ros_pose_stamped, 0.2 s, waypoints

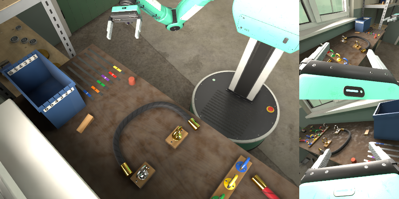R 474 -451 210, 81 48 -34, 46 -88 -15, 110. L 483 275 275, 56 -81 -17, -82 -53 -20, 110. Camera 927 89 805, -39 -37 -84, -62 78 -6
right_pose: {position: {x: 0.4737, y: -0.4509, z: 0.2099}, orientation: {x: -0.803, y: -0.154, z: -0.541, w: 0.197}}
right_gripper: {position: 0.1100}
left_pose: {position: {x: 0.4831, y: 0.2749, z: 0.2748}, orientation: {x: 0.636, y: -0.421, z: 0.600, w: 0.238}}
left_gripper: {position: 0.1100}

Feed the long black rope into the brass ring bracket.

left_pose: {position: {x: 0.4827, y: 0.2751, z: 0.2750}, orientation: {x: 0.636, y: -0.421, z: 0.600, w: 0.238}}
